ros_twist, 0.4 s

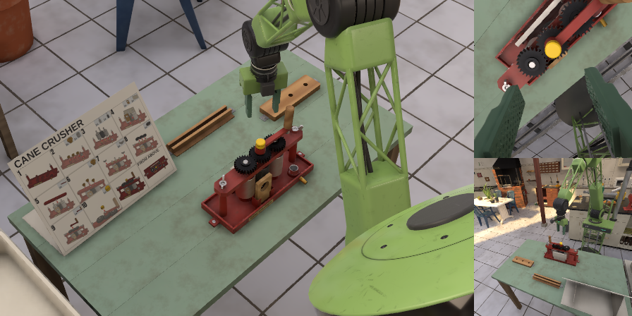R 711 -146 317, 0 0 -100, -32 -95 0, 60. Base. Camera -271 593 1499, 55 -37 -74, -55 -83 1

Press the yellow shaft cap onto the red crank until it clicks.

finished: true
